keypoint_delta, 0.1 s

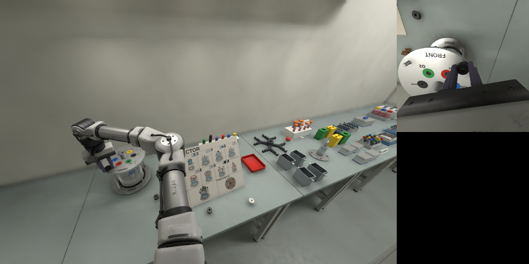R -436 500 433, 1 100 0, -79 0 -61, 25. Base. Camera 698, 0 56 83, 100 0 0

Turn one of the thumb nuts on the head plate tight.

R500500500505500480496501521 B500500500
